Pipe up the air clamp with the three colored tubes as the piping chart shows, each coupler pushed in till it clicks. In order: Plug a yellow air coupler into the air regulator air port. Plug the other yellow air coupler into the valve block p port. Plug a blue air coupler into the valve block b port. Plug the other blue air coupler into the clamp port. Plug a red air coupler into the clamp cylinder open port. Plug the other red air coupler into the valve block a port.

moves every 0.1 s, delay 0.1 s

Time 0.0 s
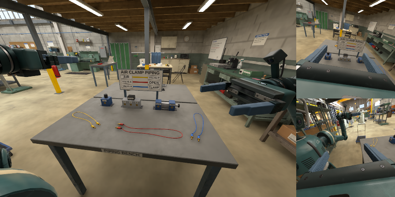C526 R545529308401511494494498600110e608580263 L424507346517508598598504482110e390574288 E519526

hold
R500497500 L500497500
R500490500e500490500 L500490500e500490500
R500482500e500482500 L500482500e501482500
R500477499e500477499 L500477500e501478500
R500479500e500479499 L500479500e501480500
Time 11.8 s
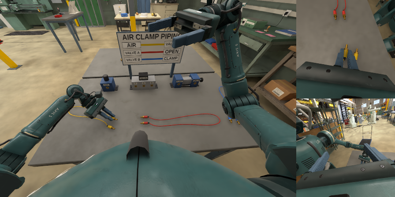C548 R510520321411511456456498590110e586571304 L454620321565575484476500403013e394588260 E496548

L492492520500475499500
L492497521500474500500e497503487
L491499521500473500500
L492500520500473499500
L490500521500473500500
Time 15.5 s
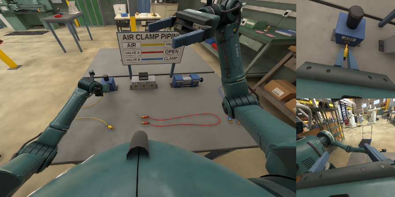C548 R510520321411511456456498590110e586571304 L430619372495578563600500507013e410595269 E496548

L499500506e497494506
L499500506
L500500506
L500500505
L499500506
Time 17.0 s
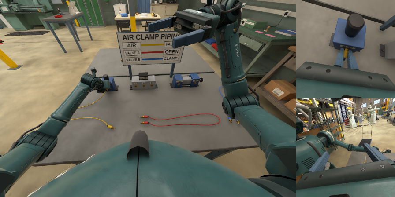C548 R510520321411511456456498590110e586572305 L429620379496579561600500508013e409590276 E496548

L500499498e495498497
L500499497
hold
hold
hold
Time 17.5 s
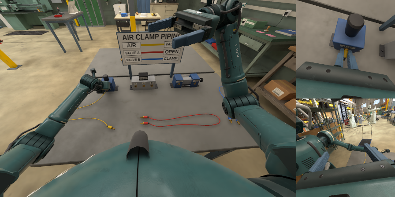C548 R510521321411511456456498590110e586572304 L429620378496578562600500508013e407589274 E496548

L500499499500500500500
hold
hold
hold
L500500500
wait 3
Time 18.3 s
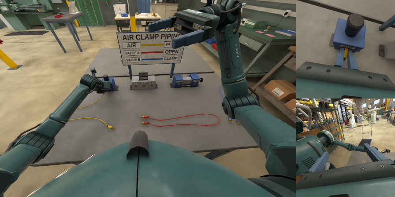C548 R510521321411511456456498590110e586572304 L429620379496578562600500507013e408589275 E496548

L500500500500500500519
hold
hold
hold
hold
hold
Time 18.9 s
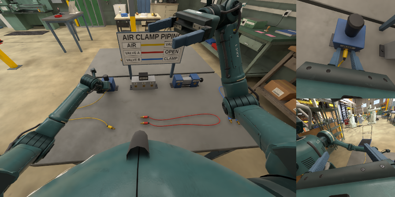C548 R510521321411511456456498590110e586572304 L429620379496578562600500507032e408589275 E496548

L500498498
L501490492
L502482485500501500500
L503477477500507500500
L505478472500514500500
L506484471500520500500
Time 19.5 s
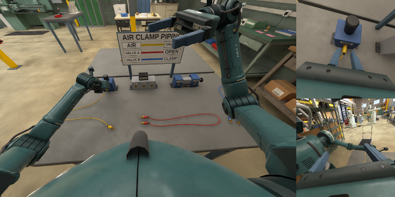C548 R510521321411511456456498590110e586572304 L430613373498578563600499504032e403589271 E496548

L508492471500524500500
L508497473500526500500
L508499474500528499500
L508501474500527499500
L508501474500527500500
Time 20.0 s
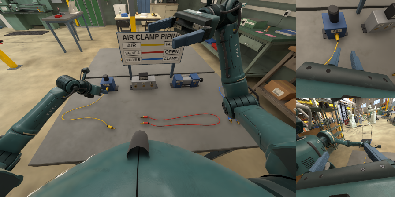C548 R510521321411511456456498590110e586572304 L434609359524578558593499462032e391584260 E496548

L508502473500527500500
L507502473500526499500
L506504472500526499500e493496489
L506505473500527500500
L506505472500527500500
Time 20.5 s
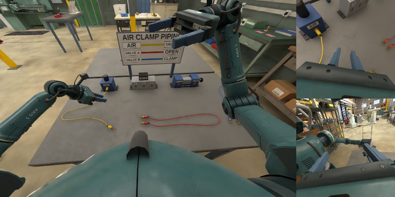C548 R510521321411511456456498590110e586572304 L438609345549577541565499424032e384580253 E496548

L505506472500527499500
L505506472500527499500
L505507472501527500500
L504507472501526500500
L504508471500527500500
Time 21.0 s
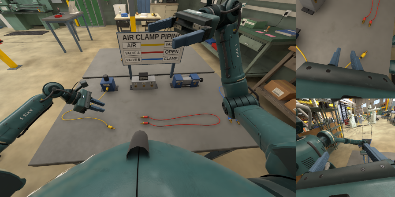C548 R510521321411511456456498590110e586572304 L441612330563576514522499403032e383579252 E496548

L504507471500527500500
L503507473500525500500
L502507477500521500500
L501505482500517500500
L501504488500512500500
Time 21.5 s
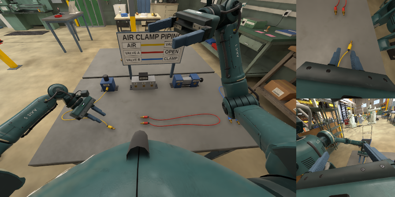C548 R510521321411511456456498590110e586572304 L443616316564576485478500402032e384579253 E496548

L501502493500507500500
L501501496500504500500
hold
hold
L500501500
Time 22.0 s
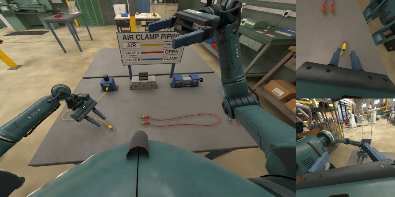C548 R510521321411511456456498590110e586572304 L443617312561576477465500406032e384579254 E496548

hold
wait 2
L506506499
L512513498500500499500
L516519496
L516519497500499500500
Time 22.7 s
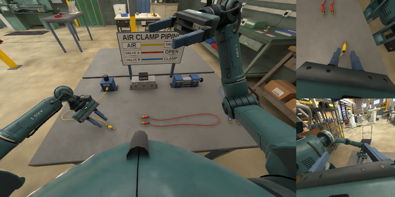C548 R510521321411511456456498590110e586572304 L446620312562575477465500406032e385581254 E496548

L513516497500499500500
L508512498
L504508499
hold
hold
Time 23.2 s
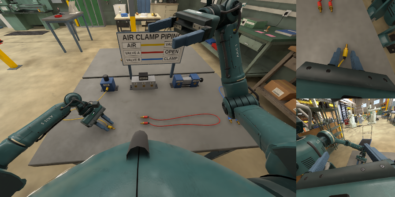C548 R510521321411511456456498590110e586572304 L451627310562575478466500406032e388584254 E496548

hold
hold
L500500499500500500468
hold
L500500500
hold
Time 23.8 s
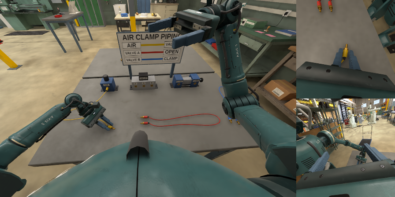C548 R510521321411511456456498590110e586572304 L451628310562575478466500406016e388584254 E496548

hold
hold
L500496500
L500489500
L502480503500497500500
L505472508500492500500
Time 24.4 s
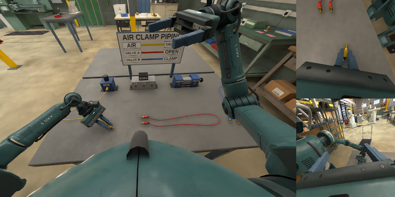C548 R510521321411511456456498590110e586572304 L451626310562575478466500406013e388584254 E496548

L510474515500485500500
L514483520500480499500e502503500
L516491524500476499500e505507499
L516497525500475499500
L515500526500475500500
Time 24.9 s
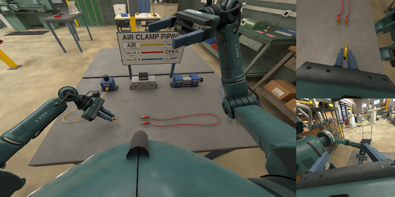C548 R510521321411511456456498590110e586572304 L457615318566575496494500400013e388583254 E496548

L515501526500474500500
L514500525500474500500
L515500525500474499500
L514501525500475500500
L514501525500475500500
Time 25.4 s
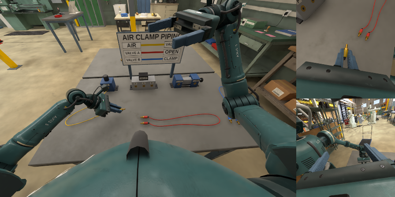C548 R510521321411511456456498590110e586572304 L464616332561575525539500408013e392588256 E496548

L513500525500475500500
L512500524500475499500
L512500524500474500500
L512500524500474500500
L512500524500474500500
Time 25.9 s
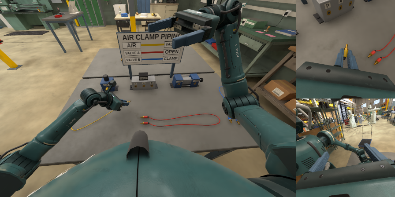C548 R510521321411511456456498590110e586572304 L470616343546575547572499430013e402595261 E496548

L511501524500475500500
L511501523500475500500
L512501522500475500500e526497524
L513502523500475500500e506473542
L511504527499475500500e499457553
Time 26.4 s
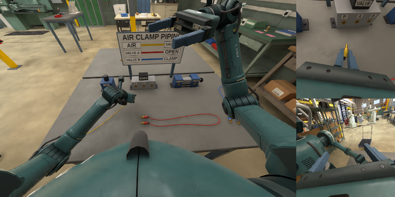C548 R510521321411511456456498590110e586572304 L478617357518576563596499473013e420600270 E496548

L506505530499478500500e508462545
L504505531500484500500e517476530
L502505525500491500500e516486518
L500504518e508490511
L500503511500499499500e502492507
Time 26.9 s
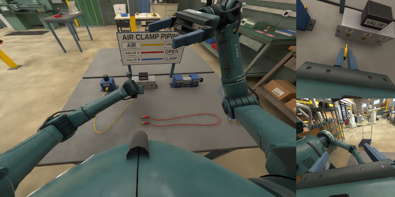C548 R510521321411511456456498590110e586572304 L481619371495576565600500507013e424584289 E496548

L500502505e499493505
L500501502e498494503
Le497494503
hold
hold
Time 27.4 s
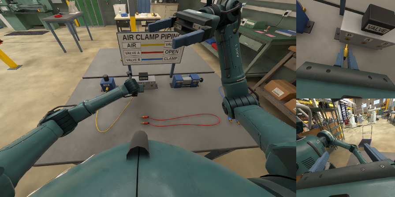C548 R510521321411511456456498590110e586572304 L481620375495575565600500508013e425580292 E496548

hold
L500500501
L500500503499500500500e500493504
L499499504e499490506
L499498505499499500500e499490506
L498500505e500492505
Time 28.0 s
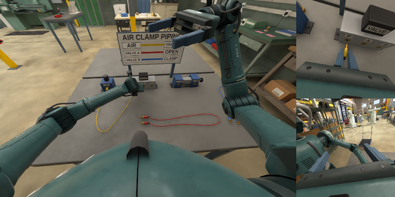C548 R510521321411511456456498590110e586572304 L481620376495576565600500508013e424578294 E496548

L499500505e501491506
L499500505e500491505
L499500505e501492505
L500500506e502494504
L500500506
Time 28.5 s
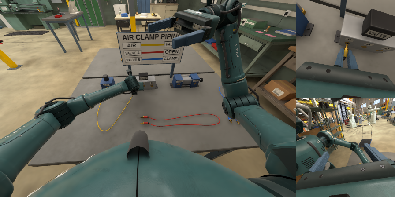C548 R510521321411511456456498590110e586572304 L480620378495576564600500509013e424574296 E496548

L500500505
L499500506
L499500508
L499500510
L499501510
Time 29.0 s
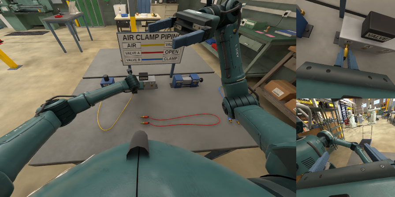C548 R510521321411511456456498590110e586572304 L480619381495577564600500508013e426573298 E496548

L499501508
L499501509
L499501511
L499501510
hold
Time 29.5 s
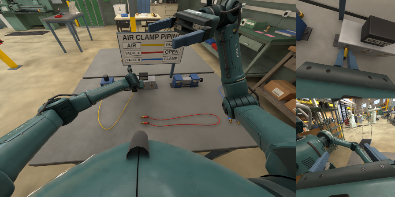C548 R510521321411511456456498590110e586572304 L480620383495577564600500509013e427572298 E496548

L499500506
L499500504
L499500502
L499500500
L500500499
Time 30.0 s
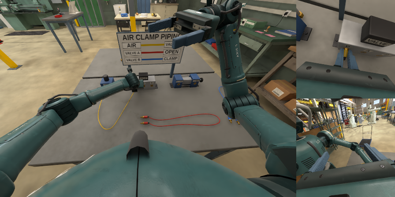C548 R510521321411511456456498590110e586572304 L480620383495577564600500509013e427572298 E496548

hold
L500500499
hold
hold
R500500500500500500460 L500500498500500500519
R500500500500500500460
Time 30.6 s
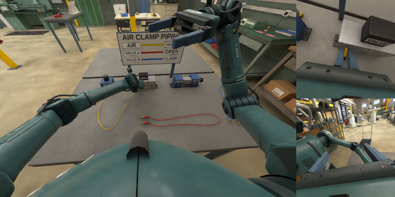C548 R510521321411511456456498590110e586572304 L480620383495576565600499508013e427572298 E496548

R500500500500500500460
R500500500500500500460
R500500500500500500460
R500500500500500500460
R500500500500500500460
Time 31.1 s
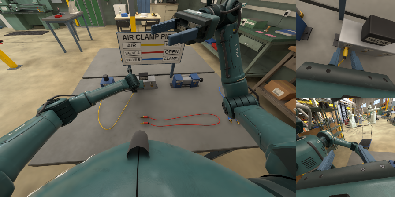C548 R510521321411511456456498590070e586572304 L480620382495576564600499509032e426572298 E496548

R500500500500500500467
hold
hold
hold
hold
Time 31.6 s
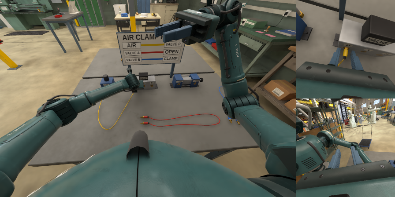C548 R510521321411511456456498590032e586572304 L480620382495576564600499509032e426572298 E496548

R505504500501499499500 L500497498
R513510501503497498500 L500491495
R524517503505495496500 L499483490
R534525505507493494500 L497477484
R542532506508491493500 L491476479
R548537506510490492500e532488489 L483478475500501501500
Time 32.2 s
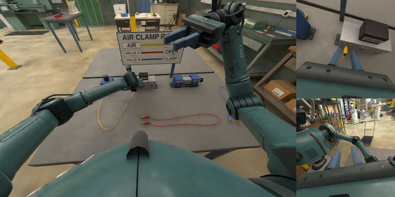C548 R519527322415519451450494586032e590571302 L479613378495576565600499508032e423571297 E496548

R552540507511489491500e544477485 L475481473500502501500
R555540507511489490500e544470484 L470484472501503500500
R549536507510490491500e534471486 L471488475501503500500
R543532506509491492500e531465487 L473491479
R537529506508491493500e527459488 L477492481500502500500
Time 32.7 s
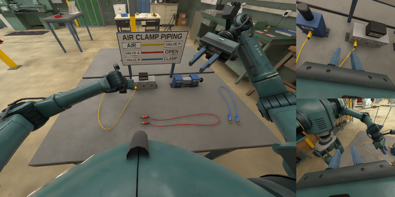C548 R543545325427538443435489575032e608561295 L469604366497575566600500505032e405568290 E496548

R536527506508492494500e523456488 L479492482500502500500
R535526505507493494500e516458491 L479492483500502500500
R535526505507493494500e511462493 L479492483
R537529506508492494500 L478491482501502500500
R543533507509491493500 L475490479
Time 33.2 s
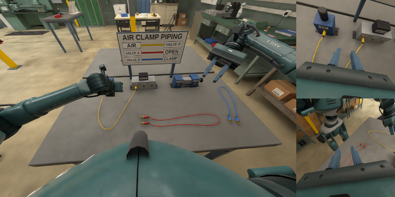C548 R565561328442555439423488562032e619540290 L456599356499575567600499502032e393565281 E496548

R548537508509490491500e499474498 L472489477501502500500
R552538509511490491500e498478501 L470488475501503500500
R553539510511489491500e498495501 L469487474
R554540509511489490500e499503503 L469487474501502500500
R554541509511489490500e500507502 L469488474501503500500
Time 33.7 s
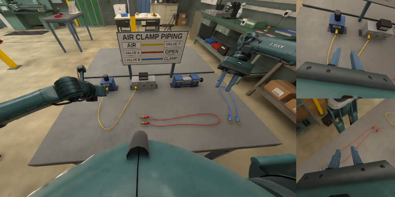C548 R590579332461571442412489546032e619531290 L441592343502573568600500497032e379558264 E496548

R554541509511488490500 L469488474500503500500
R551544507510489491500 L469487473500503500500
R544549500509490492500 L469487474501503500500
R534552492508492493500 L470488475
R518545487506495495500 L475490479501502500500
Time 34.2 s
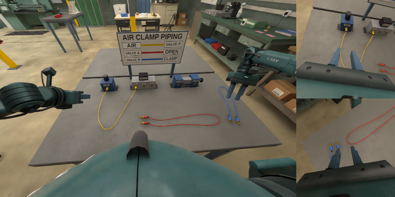C548 R617601335483585450404497527032e619537289 L425586329506572569600500492032e369543238 E496548

R506535486 L481492484
R500523489501499499500 L487495490
R499514492 L492497494
R499507496 L495499497500501500500
R499504498
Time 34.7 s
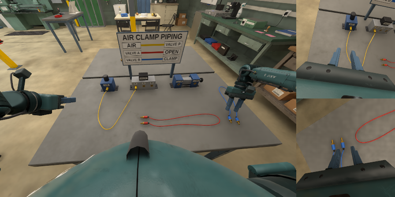C548 R622617329490588454403500522032e623541284 L416582322507571570600500490032e369534223 E496548

L499500500
R500500500
hold
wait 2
R502506496
R505512491
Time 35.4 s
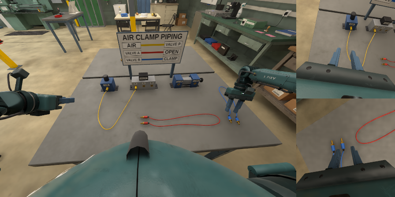C548 R621618328490588454403500522032e623542284 L415582321507571570599500489032e369533221 E496548

R505517488
R503518488
R501516491
R500511493
R499506496
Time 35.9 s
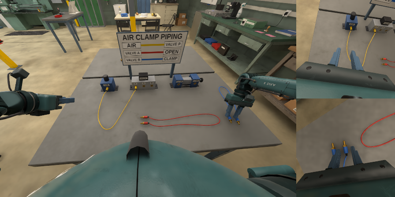C548 R623626323490588454402500522032e625544281 L415581321507571570599500489032e369533221 E496548

R499503498
hold
hold
hold
R500500500500500500468
hold
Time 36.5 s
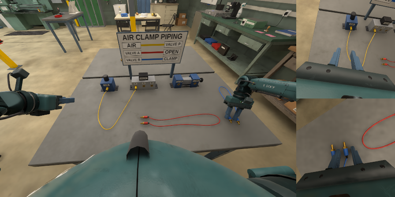C548 R623628322490588454403500522032e625544281 L415582321507571570599500489032e369533221 E496548

hold
hold
hold
hold
R500496500
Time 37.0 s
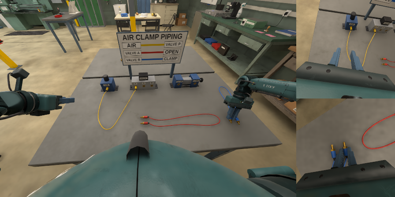C548 R623628322490588454403500522013e625544281 L415582321507571570599500489032e369533221 E496548

R500488500
R498477501501501500500
R494468502500504500500
R485468504500510500500
R473477507499518501500
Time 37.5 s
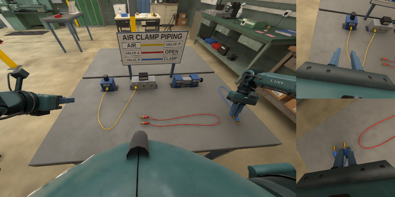C548 R621617323488589455404500526013e627541278 L415581321507571570599500489032e369533222 E496548

R465488510499524501500
R463495511500525501500
R463499511500525500500
R463500512500525501500e500498501
R462501512500526501500e500497501
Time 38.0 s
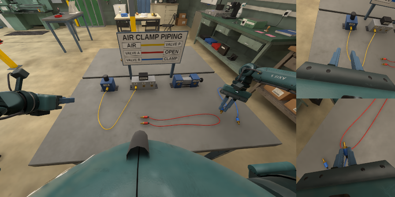C548 R603613328471588464423500563013e628540277 L415581321507571570599500489032e369533222 E496548

R464501512500526501500
R464501512500526500500
R464500513500525500500
R464500513500525501500
R464500513500525501500
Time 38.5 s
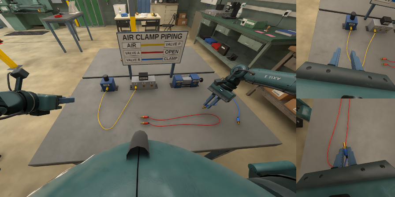C548 R584613335458588480458500591013e628539277 L415581321507571570599500489032e369533221 E496548

R465501512500525501500
R466500512500525501500
R466500513500526500500
R466500513500526500500e496495509
R465501513500525501500e493494511
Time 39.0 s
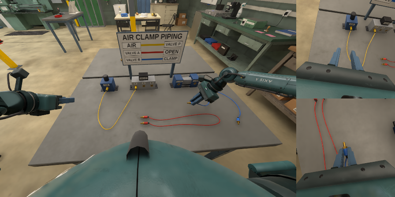C548 R566614341453588502503500600013e627540279 L415581321507571570599500489032e369533221 E496548

R466500513500525501500
R466500512500525501500
R467500512500526500500
R467501512499526500500
R467500513499526501500
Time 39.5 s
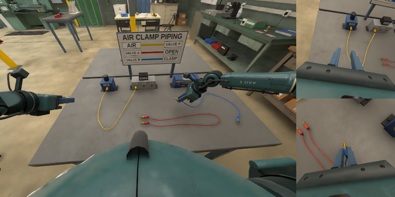C548 R548614348458588522547499588013e622536286 L415581321507571570599500489032e369533221 E496548

R468501512500525501500
R468501512500526500500
R467501511499526500500e469498527
R468500511499526501500e466501526
R468500512500526501500
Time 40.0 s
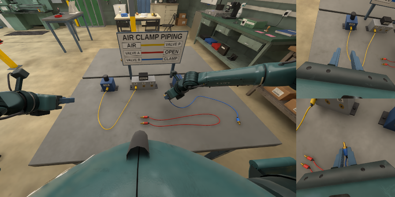C548 R531615354472588538580500559013e608535300 L415582321507571570599500489032e369533221 E496548

R469501511500526500500
R469502513500526500500
R468503515500526500500
R472504519500522500500
R480506524500515500500
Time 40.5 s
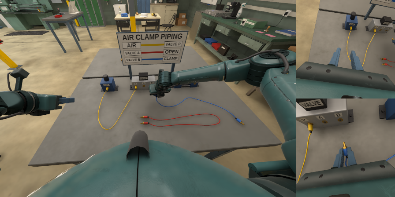C548 R516615361490588546598500522013e588538311 L415581321507571570599500489032e369533221 E496548

R490507523500508501500
R495505518e487504503
R498503511500501500500e491500502
R500501506
hold
